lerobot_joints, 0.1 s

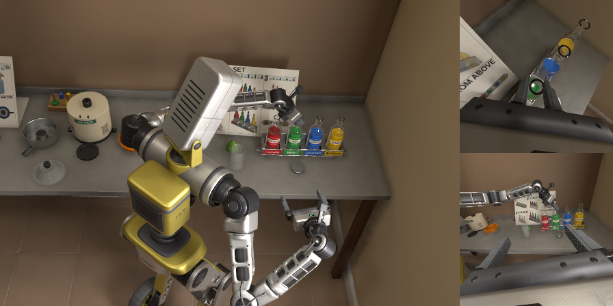R joints -35 26 71 133 -51 82 -53, 250 -323 299, 65 75 -16, 76 -64 7, 110. L joints 76 -4 -67 49 -133 64 28, 658 -70 180, 56 -24 -79, -40 -92 0, 27. Torso joints 404. Base. Camera -707 -684 1588, 55 38 -75, 62 -78 6
{"right_j1.pos": -34.7, "right_j2.pos": 26.4, "right_j3.pos": 70.9, "right_j4.pos": 133.5, "right_j5.pos": -51.1, "right_j6.pos": 82.1, "right_j7.pos": -53.1, "right_grip.pos": 100, "left_j1.pos": 76.1, "left_j2.pos": -4.2, "left_j3.pos": -67.2, "left_j4.pos": 49.0, "left_j5.pos": -133.1, "left_j6.pos": 64.2, "left_j7.pos": 27.9, "left_grip.pos": 24, "t1.pos": 404.1, "forward.pos": 0.0, "left.pos": 0.0, "turn_left.pos": 0.0}

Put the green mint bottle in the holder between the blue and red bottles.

{"right_j1.pos": -34.7, "right_j2.pos": 26.5, "right_j3.pos": 70.9, "right_j4.pos": 133.5, "right_j5.pos": -51.1, "right_j6.pos": 82.0, "right_j7.pos": -53.1, "right_grip.pos": 100, "left_j1.pos": 76.2, "left_j2.pos": -4.5, "left_j3.pos": -67.0, "left_j4.pos": 48.3, "left_j5.pos": -132.7, "left_j6.pos": 64.3, "left_j7.pos": 27.5, "left_grip.pos": 46, "t1.pos": 404.0, "forward.pos": -0.3, "left.pos": 0.0, "turn_left.pos": 0.0}
